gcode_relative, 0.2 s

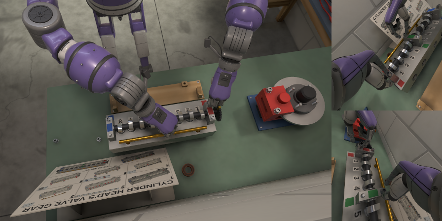R 632 107 161, 0 -1 -100, 63 78 0, 11, tips 11 27 125, 15 63 125, 6 43 74, -10 40 66. L 561 288 161, 1 1 -100, -90 43 0, 11, tips 15 -30 124, 14 -69 126, 7 -44 74, -10 -40 66. Base. Camera 843 52 868, -35 9 -93, 19 98 3

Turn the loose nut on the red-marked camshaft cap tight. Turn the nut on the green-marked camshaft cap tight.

T1 G91 G1 X-17.3 Y0.1 Z0.1 A0.0 B0.0 C0.0 S8.2
T1 M100 (index) -0.1 1.0 0.2
T2 G91 G1 X4.4 Y-17.3 Z-0.2 A0.0 B0.0 C0.0 S8.0
